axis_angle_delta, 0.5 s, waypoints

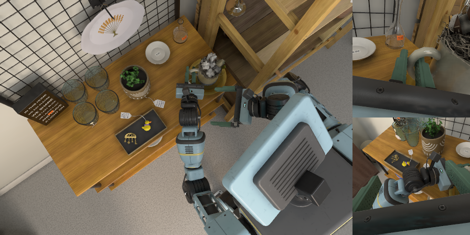R 445 19 292, 61 64 -47, 72 -69 0, 110. L 653 -33 96, 78 -61 -14, -62 -78 -2, 14. Camera 325 281 1399, 15 -11 -98, -59 -81 0

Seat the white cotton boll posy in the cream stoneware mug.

right position: 0.0 0.0 0.0
left position: 0.2 -0.1 -2.3; rotation: -0.95 0.32 -0.02 0.9; gripper: 0.0
